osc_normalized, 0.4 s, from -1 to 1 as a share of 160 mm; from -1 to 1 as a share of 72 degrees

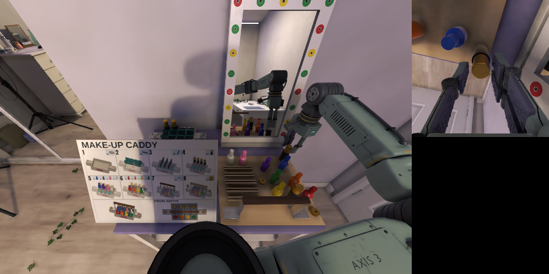R 647 -370 105, 0 0 -100, 97 25 0, 33. Base. Camera 238 0 554, 72 0 -70, 1 -100 0

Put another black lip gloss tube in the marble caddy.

[0.002, 0.000, -0.034, 0.000, 0.000, 0.000, 0.44, 0.000, 0.000, 0.000]
